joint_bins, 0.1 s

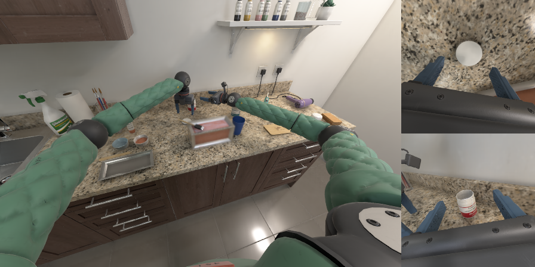R joints 59 57 -62 94 -82 10 -28, 973 -317 147, 79 60 -14, 61 -79 5, 92. L joints 78 6 -74 68 -107 98 29, 899 -150 85, 0 0 -100, -50 -87 0, 88. Torso joints 698. Camera 147 -30 556, 72 -22 -66, -29 -96 0

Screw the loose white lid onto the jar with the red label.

123 120 134 118 143 142 107 213 127 128 128 128 128 127 128 204 130
